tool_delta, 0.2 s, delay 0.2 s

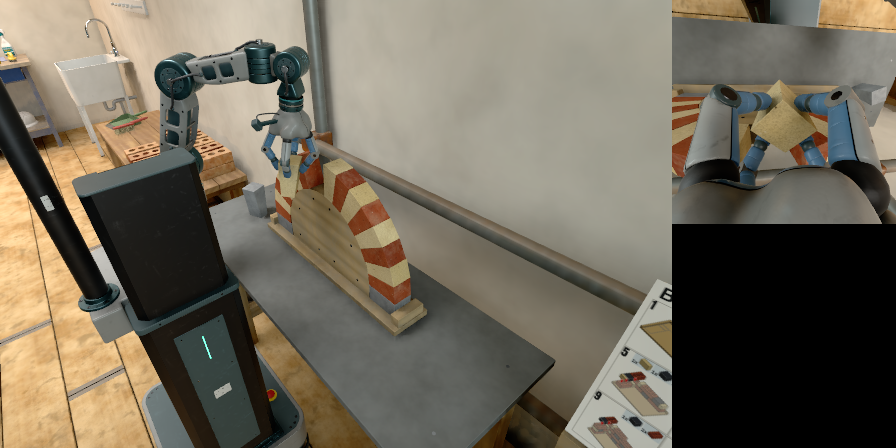R -154 463 981, -15 99 4, 11 -2 99, 51, tips 0 -35 156, 31 0 155, 0 35 157, -32 0 156. Base. Camera 821, -4 56 83, 100 7 0

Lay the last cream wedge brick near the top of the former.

R477507456505489540485t500528486i462500477m500457474r539500476 B500500500
